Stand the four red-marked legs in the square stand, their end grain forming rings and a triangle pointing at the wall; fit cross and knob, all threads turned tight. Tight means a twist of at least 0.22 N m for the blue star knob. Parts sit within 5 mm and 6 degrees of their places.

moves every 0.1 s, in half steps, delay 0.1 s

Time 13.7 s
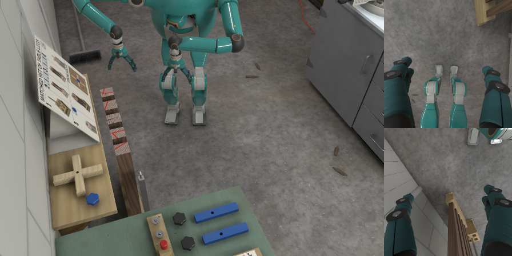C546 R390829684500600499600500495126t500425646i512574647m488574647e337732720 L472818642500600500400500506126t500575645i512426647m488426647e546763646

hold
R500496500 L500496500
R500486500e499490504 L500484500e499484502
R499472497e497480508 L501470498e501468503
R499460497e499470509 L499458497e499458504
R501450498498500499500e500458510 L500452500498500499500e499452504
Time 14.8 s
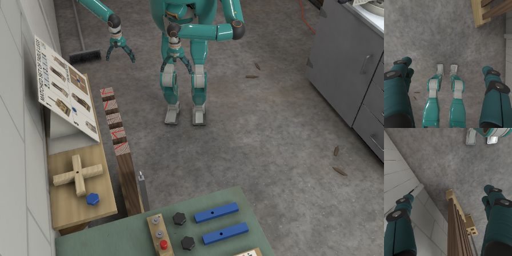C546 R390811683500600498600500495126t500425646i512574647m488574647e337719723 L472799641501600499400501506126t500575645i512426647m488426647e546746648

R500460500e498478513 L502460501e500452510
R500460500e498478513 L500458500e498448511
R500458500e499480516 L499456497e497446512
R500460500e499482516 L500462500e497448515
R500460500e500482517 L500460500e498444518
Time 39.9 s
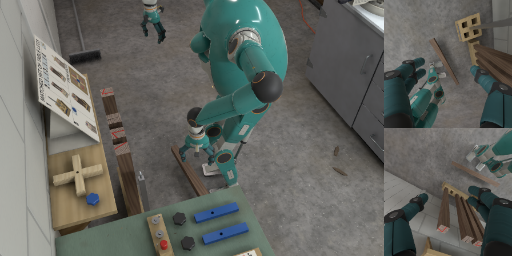C546 R444755649500600500582500443074t500454645i512545647m488545647e466698720 L501791482500600500400500504085t500551646i512450647m488450647e551681462

R477514555500484500500 L551596513500480500500
R477514555500484500500 L551596513500480500500
R476514556500484500500 L551596513498480499500e490570493
R476514556500484500500 L553596514497482501500e493570495
R476514554500482500500 L550594515499482502500
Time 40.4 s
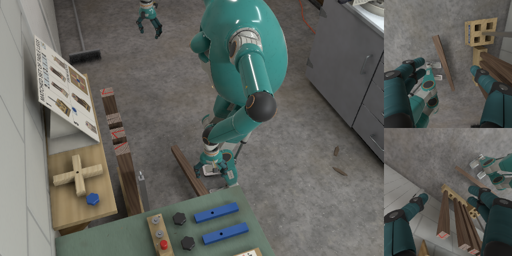C546 R438759665500600500590500457074t500454645i512545647m488545647e478690727 L515818485501600501401501484085t500551646i512450647m488450647e548698459

R477514555500482500500 L553596514500480500500
R477514555500484500500 L553596514500480500500
R478514550500486500500 L553596514500482500500
R481512545500486500500 L553594514498482499500
R484510538500488500500 L546588514499482502500
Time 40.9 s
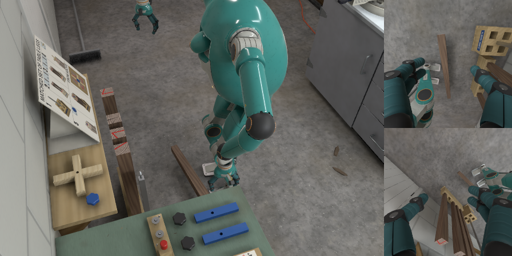C546 R431762680500600500596500471074t500454645i512545647m488545647e484684729 L530845489501600501406501467085t500551646i512450647m488450647e552721461

R488508528502492501500 L543578512499484502500
R491506520502494501500 L535560509500488500500
R494502515500496500500 L521538505500494500500
R497502508 L511518502
L502504501498498499500
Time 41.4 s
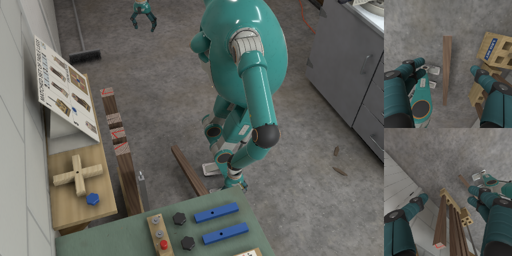C546 R428764687500600500598500479074t500454645i512545647m488545647e486683729 L540864492500600501411501455085t500551646i512450647m488450647e559737467

hold
L500500500500500500500
L500500500
hold
R500506500 L502504501e512508503
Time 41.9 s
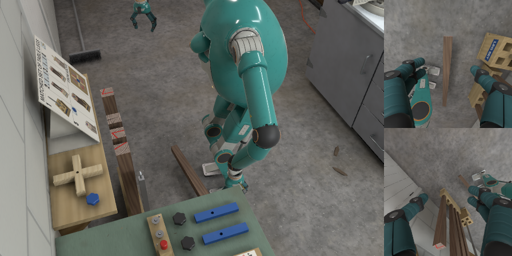C546 R428764688500600500598500479074t500454645i512545647m488545647e486683729 L541864492500600500411501454085t500551646i512450647m488450647e559738468

R500518500e495504497 L506512502e524518507
R502528501501500498500e493506493 L511522502501500498500e524526507
R502530501e492506490 L504530501e520534506
R500536500e493506488 L502536501e518542505
R500544500498500499500e493508485 L502542501500500500500e517546507
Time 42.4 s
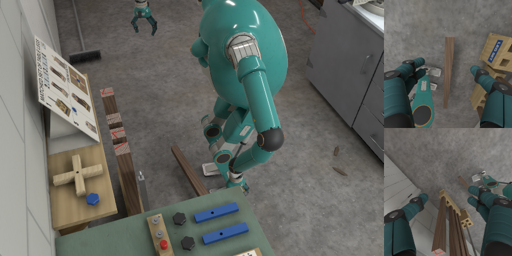C546 R429771688501600501598499479074t500454645i512545647m488545647e484684728 L542870493502600501411502454085t500551646i512450647m488450647e564743469

R500546500e491512484 L500548500e517552511
R500544500500500500500e491512484 L497546498e515550510
R500540500e493514485 L498544499e512546508
R500536500e496514485 L497538501e511540505
R500538500e496516485 L498538499e513542506
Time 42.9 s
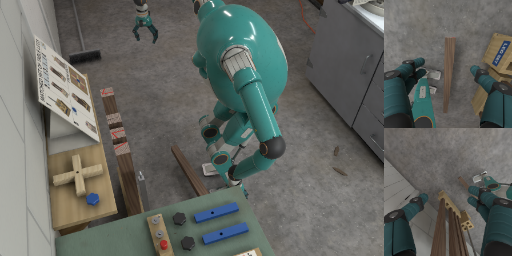C546 R429784688502600501598498479074t500454645i512545647m488545647e482688724 L542883493502600501411502454085t500551646i512450647m488450647e568757471

R500540500e495520487 L498540499e510544507
R500536500e496520488 L498538499e508540506
R500536500e497522491 L498538499e510542507
R500538500e497526491 L497538501e509542508
R497540501e496528492 L497542501e509544508
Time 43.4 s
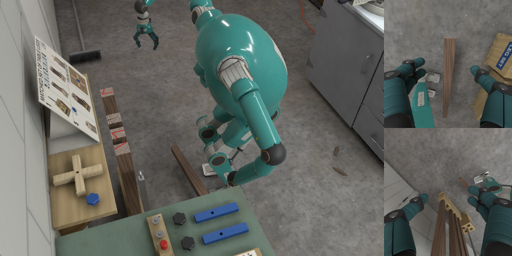C546 R429794688502600500598499479074t500454645i512545647m488545647e480694720 L542894492502600501411502454085t500551646i512450647m488450647e570768473

R500540500e497528493 L498540499499500502500e509542508
R500536500e500526493 L498538499e509540508
R500538500499500502500e497528493 L498540499e509542508
R500540500e496530495 L500540500e508542510
R498538499e496530495 L500538500e506540509
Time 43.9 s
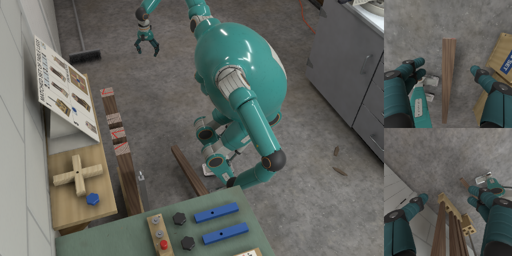C546 R429805688501600500598499479074t500454645i512545647m488545647e479702718 L542905492501600501411501454085t500551646i512450647m488450647e573780475

R500536500e496530495 L500536500e507538507
R500540500e496532495 L500538500e508540510
R498538499e495530494 L497538501e508540510
R500538500e495530494 L497540501e506542509
R500538500e496532495 L498540499e508542510
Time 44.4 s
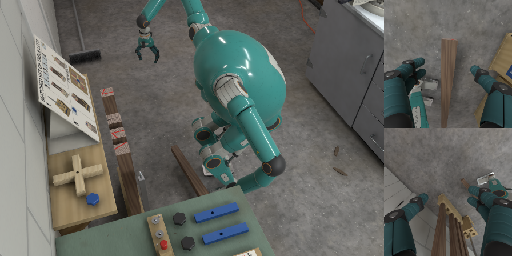C546 R428816688501600500598499479074t500454645i512545647m488545647e478710717 L541915492501600501411501454085t500551646i512450647m488450647e574791477

R500542500e496534495 L500542500e508542513
R500540500e497532493 L500540500e508542510
R500540500e497532493 L500540500e508542510
R500540500e497534493 L499542502e508544513
R500542500e496534495 L498542499e510546517
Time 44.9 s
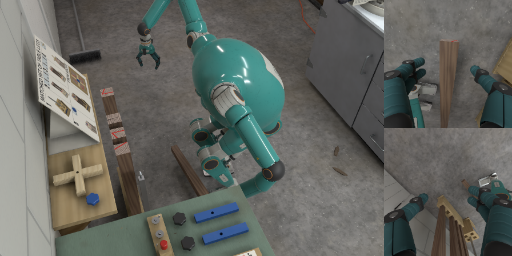C546 R428827688501600500598499479074t500454645i512545647m488545647e477719715 L541927492501600501411501454085t500551646i512450647m488450647e576803480

R500542500e497534493 L498540499e512544518
R498534499e501532491 L500536500e511540515
R500524500e508526491 L497526501499500502500e513532513
R500516500e508518496 L498518499e513524516
R500508500e504510501 L498510499e512516518
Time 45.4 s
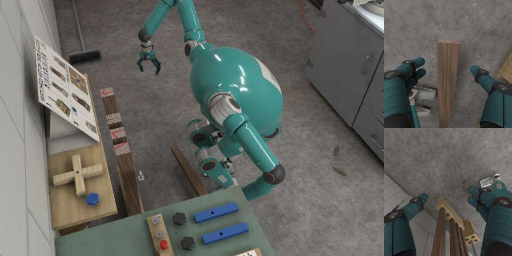C546 R428836688501600500598499479074t500454645i512545647m488545647e477728713 L541936492500600500411501454085t500551646i512450647m488450647e579814484

R500504500499500502500e502504504 L500504500e507508515
hold
R500502500500500500500
hold
hold
L501518498t500499500i500501500m500501500
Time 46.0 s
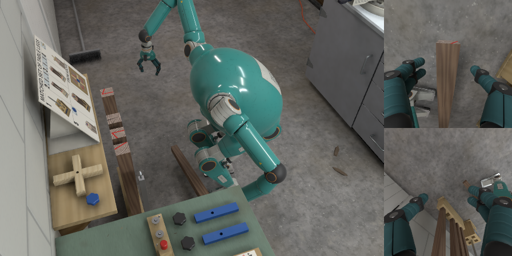C546 R428837688500600500598500479074t500454645i512545647m488545647e478729713 L540937492500600500411500454085t500551646i512450647m488450647e581816487

L503538499t500490500i500508500m500508500
L504552498500502500500t500497500i500503500m500503500
L504556498t500492500i500507500m500507500
L502550497t500481497i500515499m500515499
L501544498t500501500i500503500m500503500
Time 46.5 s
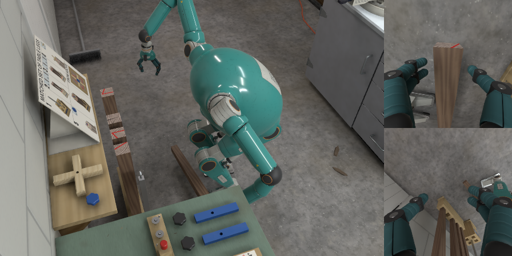C546 R428837688500600500598500479074t500454645i512545647m488545647e478729713 L541947491500600500411500455074t500546646i512455647m488454647e577823489

L500540500t500507500i500496500m500496500
L502540501t500511500i500492500m500492500
L500536500t500505500i500495500m500495500
L500528500t500501500
L500516500
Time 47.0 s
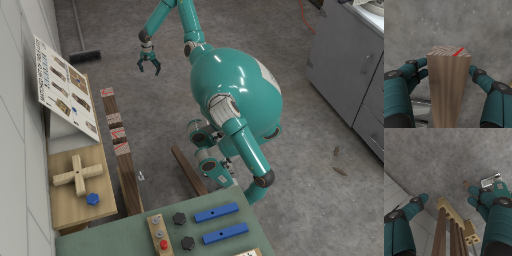C546 R428837688500600500598500479074t500454645i512545647m488545647e478729713 L541958491500600500411500455075t500547645i512455646m488455646e571831492

hold
hold
hold
Lt500492500i500509500m500509500
Lt500488500i500512500m500512500
Lt500488500i500512500m500512500
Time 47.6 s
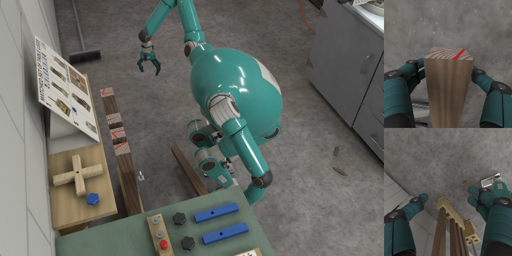C546 R428837688500600500598500479074t500454645i512545647m488545647e478729713 L541960491500600500411500455067t500543646i512459647m488459647e570833493

Lt500499500i500501500m500501500
Lt500492498i500506499m500506499
Lt500478495i500516497m500516497
Lt500467489i500526493m500526493
hold
Lt500466488i500528493m500528493
L500500500
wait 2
L492488509500502500500
L482474516500504500500
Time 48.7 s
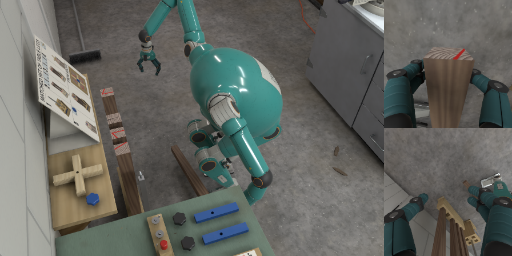C546 R428837688500600500598500479074t500454645i512545647m488545647e478729713 L541960491501600500411501455054t500535645i512465646m488465646e570833493

L468456529
L462444535500506500500e522478496
L457440541501506503500e519480494
L457440541501506503500
L456438543502506501500
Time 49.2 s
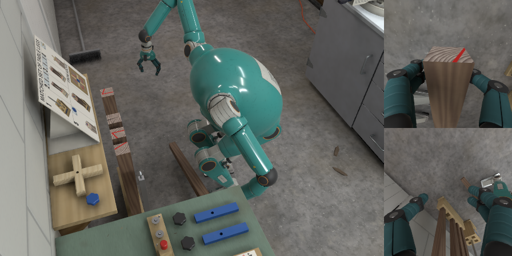C546 R428837688500600500598500479074t500454645i512545647m488545647e478729713 L532948500501600500409501459054t500535645i512465646m488465647e575829493

L456438540502508501500
L457440541502508501500
L459440539500508500500
L456438543502508501500
L456440543502508501500
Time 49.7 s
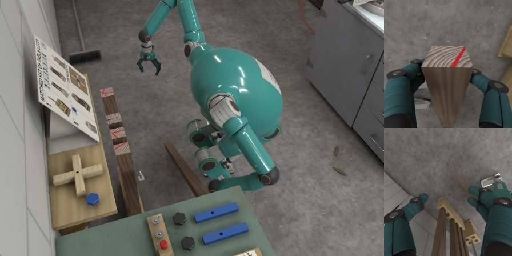C546 R428837688500600500598500479074t500454645i512545647m488545647e478729713 L521931510501600500407501463054t500536645i512464646m488466647e576827492

L457440541502510501500
L455440537502510501500
L447444532502512501500
L438452523500514500500
L429464512502514501500
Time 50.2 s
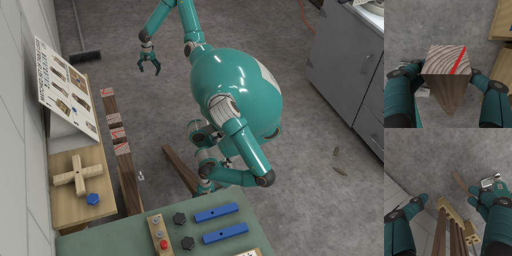C546 R428837688500600500598500479074t500454645i512545647m488545647e478729713 L508916520500600500405500469054t500536645i512464646m488466647e573831492

L423472503503516499500
L421482495503516499500
L419488488502516501500
L418492485502516501500
L416492484502518501500
